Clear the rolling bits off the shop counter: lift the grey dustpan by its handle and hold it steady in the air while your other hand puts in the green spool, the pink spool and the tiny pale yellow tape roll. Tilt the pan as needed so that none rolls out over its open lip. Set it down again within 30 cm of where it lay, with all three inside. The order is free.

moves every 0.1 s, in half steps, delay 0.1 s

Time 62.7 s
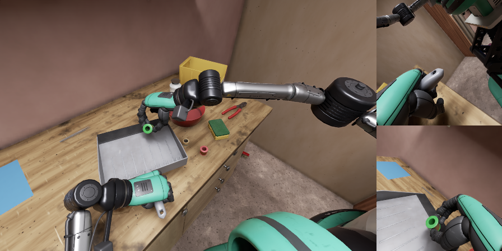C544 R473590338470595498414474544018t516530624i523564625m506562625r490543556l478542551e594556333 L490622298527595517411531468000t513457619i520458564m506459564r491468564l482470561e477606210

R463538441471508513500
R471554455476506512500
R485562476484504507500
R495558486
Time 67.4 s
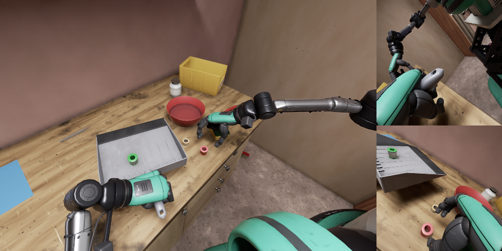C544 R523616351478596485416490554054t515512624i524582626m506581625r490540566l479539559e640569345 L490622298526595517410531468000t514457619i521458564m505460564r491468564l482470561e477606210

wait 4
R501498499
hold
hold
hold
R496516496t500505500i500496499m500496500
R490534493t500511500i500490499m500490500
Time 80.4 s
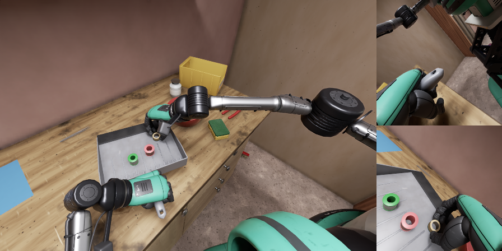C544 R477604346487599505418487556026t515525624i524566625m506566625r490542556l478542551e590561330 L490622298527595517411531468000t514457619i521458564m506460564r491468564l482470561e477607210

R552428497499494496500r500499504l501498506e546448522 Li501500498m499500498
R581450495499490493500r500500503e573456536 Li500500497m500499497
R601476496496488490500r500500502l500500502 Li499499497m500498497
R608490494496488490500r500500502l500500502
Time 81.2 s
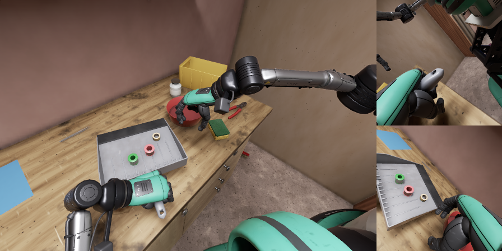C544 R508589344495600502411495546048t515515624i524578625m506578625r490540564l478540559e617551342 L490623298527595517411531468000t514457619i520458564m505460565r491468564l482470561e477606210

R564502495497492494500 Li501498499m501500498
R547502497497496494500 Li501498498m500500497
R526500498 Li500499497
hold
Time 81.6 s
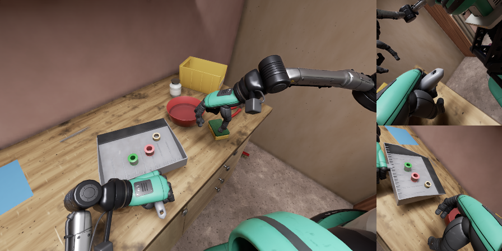C544 R521589343499600501409499542048t515515624i524578625m506578625r490540566l479539560e629551344 L490622298527595517411531468000t514457619i521457564m506460565r491468564l482470561e477606210

hold
Li499501499m499499499
hold
L500500500501500501500m499498499
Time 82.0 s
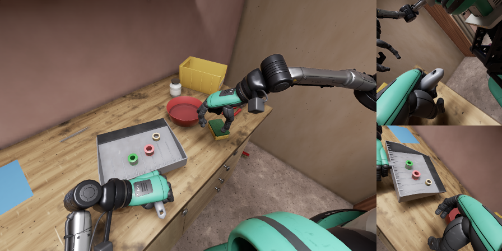C544 R522589343500600500409500542048t515515624i524578625m506578625r490540566l479539560e629551344 L490622298527595517411531468000t514457619i520458564m505460565r491468564l482470561e477606210

L500504500499500501500
L500506500496498498500i500500498m500498498
L501508501494498497500i500499497m500499497
L500508500490498496500
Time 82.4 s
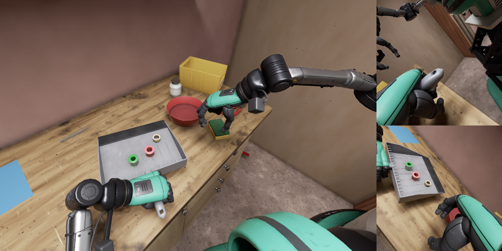C544 R522589343500600500409500542048t515515624i524578625m506578625r490540566l479539560e629551344 L490624298528595514411531466000t514457619i520459564m505459565r491468564l482470561e476606210

L500510500487500495500
L500510500486500494500i501500499m501501499
L500508500487500495500i501499500
L500506500489500497500
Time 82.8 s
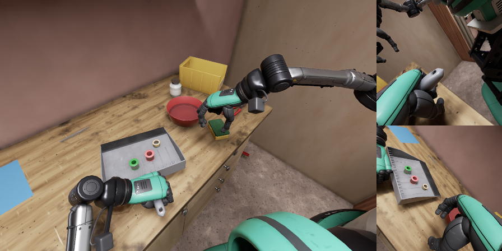C544 R522589343500600500409500542048t515515624i524578625m506578625r490540566l479539560e629551344 L490626297533594505413532463000t514457619i521458564m506460565r491468564l482470561e474604212

L501506499492500497500i500499499m501500498
L500506500493500496500i500499498m500499497
L500504500494498497500i500499497
L500504503496500498500
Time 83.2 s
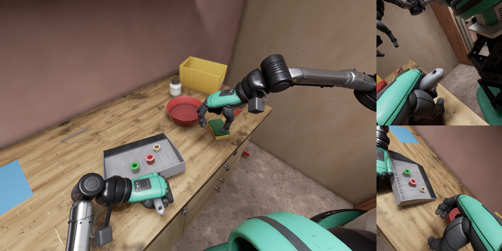C544 R522589343500600500409500542048t515515624i524578625m506578625r490540566l479539560e629551344 L490628297536593497414532460000t514457619i521458564m506460564r491468564l482470561e472603213

L501504501
L501502501500500500500i499500499m499500499
L500500500m499499499
hold
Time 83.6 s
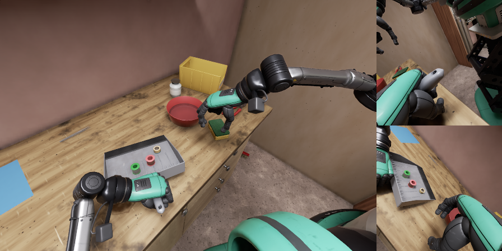C544 R522589343500600500409500542048t515515624i524578625m506578625r490540566l479539560e629551344 L490629297538592495415532459000t514457619i520458564m505460564r491468564l482470561e471602214

Li500500498
Lm500499498
Lt500509499i500503502m500502505r500499509l502500506
Lt499517499i500502504m500499508l501498508
Lt499518499i501500506m501499508r499498509l500498508
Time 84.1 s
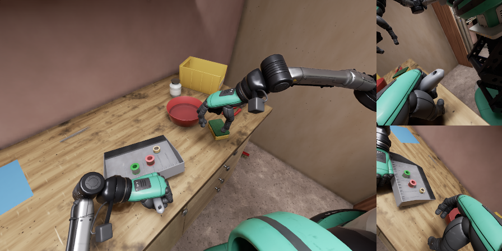C544 R522589343500600500409500542048t515515624i524578625m506578625r490540566l479539560e629551344 L490629297537593495415532459000t513462618i520460566m505461567r491468569l482470564e471602214

Lt500520499i502499508m500498509r498497509l498498508
L500500500497500500500t500517503i502498508m500498509r498497509l498498508
Lt500508504i502498508m500497509r499496509l498497508
Lt500498503i501497508m500496509r500495509l499496508
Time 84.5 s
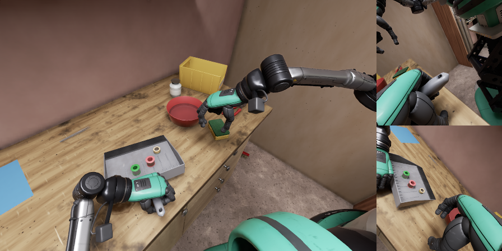C544 R522589343500600500409500542048t515515624i524578625m506578625r490540566l479539560e629551344 L490629297537593494415532459011t513485620i522459576m505458579r489464581l479468575e471602214

Lt500494502i500496508m500496509r500495509l499495508
L501500499t498492500i499495508m500495509r500494509l499494508
Lt498494500i499495508m500494509r499493509l499494507
Lt499495500i499496507m500495508r499492508l499493507
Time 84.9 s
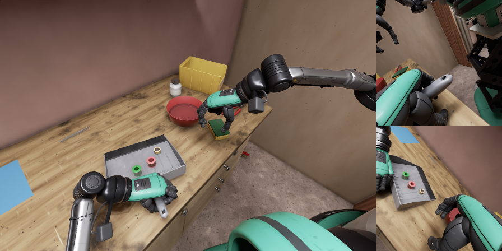C544 R522589343500600500409500542048t515515624i524578625m506578625r490540566l479539560e629551344 L490629297537593494415532459010t512479622i522454588m506453591r490457593l478461585e471602214

Lt500498500i499500504m499497506r499494507l499493507
Li499506501m500499505r500496506l498492507
Li499506500m500499505r500497505l496492506
Li500507500m500499505r500498504l495492505
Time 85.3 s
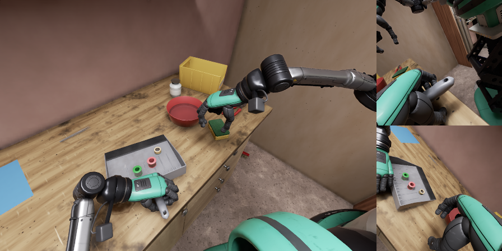C544 R522589343500600500409500542048t515515624i524578625m506578625r490540566l479539560e629551344 L490629297537593494415532459009t511476622i521455594m505449600r488450602l476453594e471602214

Li500506499m500499504r500498504l497494504
Li501504501m500499504r500498504l498497503
Li501500504m500499504r500498504l499499503
Li500494507m500499504r500498504l500499502
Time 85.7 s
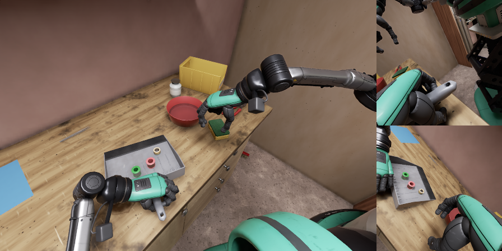C544 R522589343500600500409500542048t515515624i524578625m506578625r490540566l479539560e629551344 L490629297537593494415532459006t511476622i521461595m505448605r488447607l471445599e471602214

Li499491508m500499504r500498504l499498502
Li499491508m500498504r500497504l499498503
Li500490507m500498504r500497504l499498502
Li501494505m500498504r500497504l500498502
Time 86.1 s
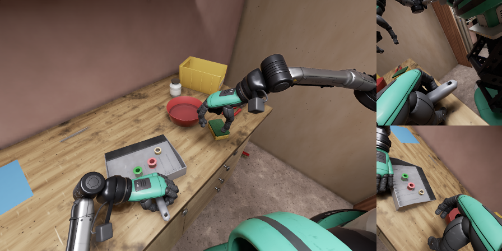C544 R522589343500600500409500542048t515515624i524578625m506578625r490540566l479539560e629551344 L490629297537593494415532459012t511476622i520451606m505446611r488444613l470443603e471602214

Li501499503m500498504r500497503l500497502
Li500507500m499498504r499497503l500497502
Li500507500m499498504r499496503l500497502
Li499507500m500497504r500497503l500497502
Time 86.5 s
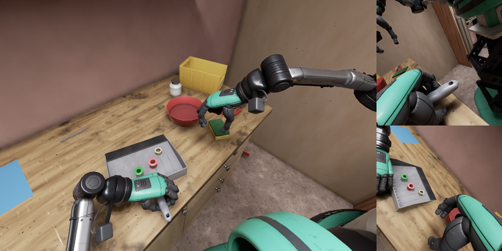C544 R522589343500600500409500542048t515515624i524578625m506578625r490540566l479539560e629551344 L490629297537593494415532459014t511476622i521451610m504443616r488440617l470440605e471602214

Li499506500m500497504r500497503l500497502
Li499502502m500497504r500497503l500496502
Li500495504m500497503l500496502
Li501491506m500497503l501496501
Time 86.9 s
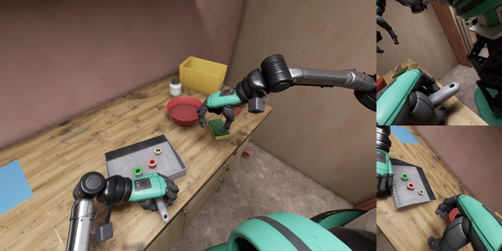C544 R522589343500600500409500542048t515515624i524578625m506578625r490540566l479539560e629551344 L490629297537593494415532459013t511476622i520456612m504439622r488435622l470435608e471602214

Li501491506m500497503l501495501
Li500494504l500494501
Li500495503l500495501
Li500496503
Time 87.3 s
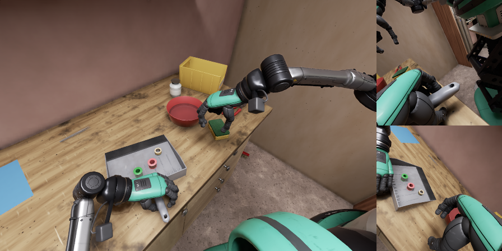C544 R522589343500600500409500542048t515515624i524578625m506578625r490540566l479539560e629551344 L490629297537593494415532459020t511476622i521446619m504435625r488435622l470429609e471602214

Li500497503
Lt503502502i500485505m500492500r500493500l502498500
L500498500t504508503i500480504m500487500r500487500l502493500
L500496500501500499500t503513502i500478502m500485500r500488500l502491500
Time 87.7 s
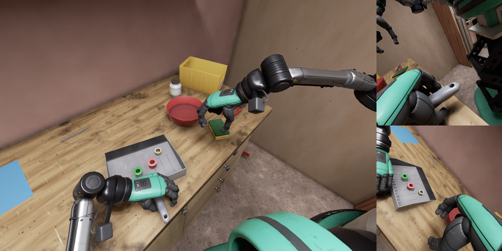C544 R522589343500600500409500542048t515515624i524578625m506578625r490540566l479539560e629551344 L490629297537593494415532459030t513477623i521434624m504431625r488431622l471426610e471602214

L500494500t502513501i500486501m500487500r500488500l501489499
L500492500t501512500r500492499
L500484500t500510500
L501474499t500505500
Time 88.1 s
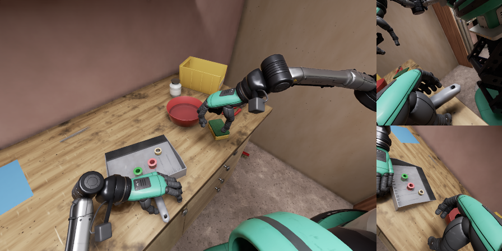C544 R522589343500600500409500542048t515515624i524578625m506578625r490540566l479539560e629551344 L490628297538592495415533459060t515491624i521416626m504416625r488416622l473414609e471602214

L501458499t500499500r500499500
L500442500t500497500e487484507
L500426500
L501418499
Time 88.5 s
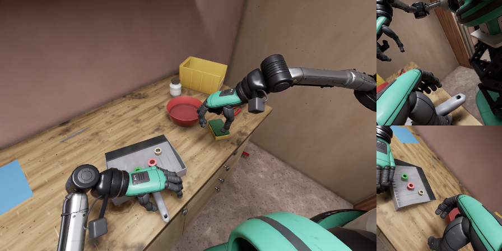C544 R522589343500600500409500542048t515515624i524578625m506578625r490540566l479539560e629551344 L490618297538592495415532459062t515492624i521416626m504415625r487415621l473413609e470601215

L501424499
L500440500
L500464500
hold
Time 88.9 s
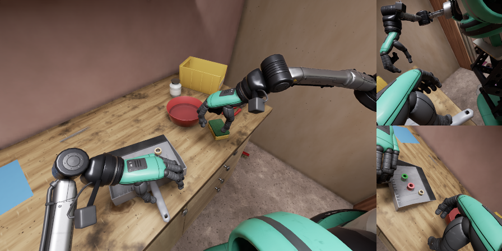C544 R522589343500600500409500542048t515515624i524578625m506578625r490540566l479539560e629551344 L490605297538593495415532459061t515491624i521416626m504415625r487415621l473413609e467598218

hold
hold
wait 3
L500502500
hold
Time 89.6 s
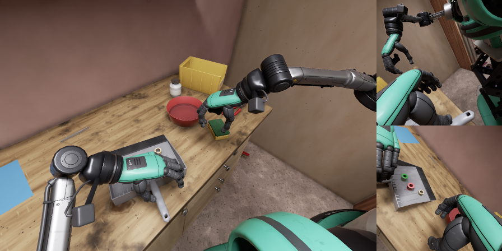C544 R522589343500600500409500542048t515515624i524578625m506578625r490540566l479539560e629551344 L490604297538592495415533459061t515491624i521416626m504415625r487415621l473413609e466598218

hold
hold
hold
hold
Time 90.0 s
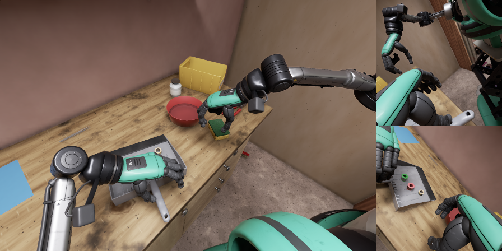C544 R522589343500600500409500542048t515515624i524578625m506578625r490540566l479539560e629551344 L490604297538592495415533459061t515491624i521416626m504415625r487415621l473413609e466598218

hold
hold
hold
hold
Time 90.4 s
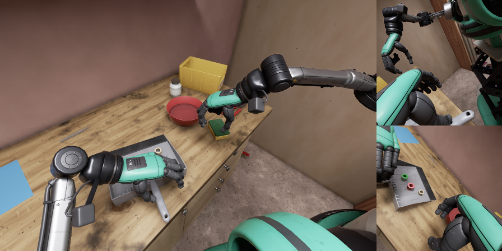C544 R522589343500600500409500542048t515515624i524578625m506578625r490540566l479539560e629551344 L490604297538592495415533459061t515491624i521416626m504415625r487415621l473413609e466598218

done
